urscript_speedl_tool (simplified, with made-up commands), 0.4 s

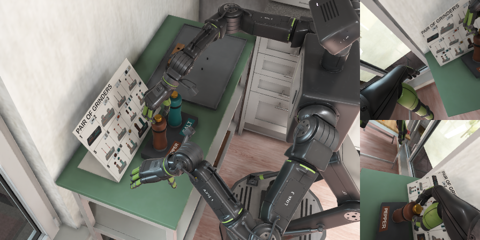R -78 1089 879, -1 100 3, -86 1 -52, 33, tips 15 22 124, 24 70 125, 7 71 125, -10 41 64, -22 40 58. L -77 1061 600, 0 100 0, 97 0 -23, 96, tips 15 12 123, 21 -106 124, 4 -106 125, -13 -107 122, -28 -104 102. Base. Camera 2085, 0 78 62, 100 0 0

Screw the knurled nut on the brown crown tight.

right: speedl(in_tool([-0.001, 0.000, 0.000, -0.01, 0.01, -1.54]), a=5)
right: rq_move(166)
right: set_thumb([0.000, 0.000, 0.000])
right: set_index([0.000, 0.000, 0.000])
right: set_middle([0.000, 0.000, 0.000])
right: set_ring([0.000, 0.000, 0.002])
right: set_little([-0.001, -0.003, 0.002])
left: speedl(in_tool([0.000, 0.000, 0.000, 0.00, 0.00, 0.00]), a=5)
left: rq_move(0)
left: set_thumb([0.000, 0.000, 0.000])
left: set_index([0.000, 0.000, 0.000])
left: set_middle([0.000, 0.000, 0.000])
left: set_ring([0.000, 0.000, 0.000])
left: set_little([0.000, 0.000, 0.000])
set_base([0.000, 0.000, 0.000])
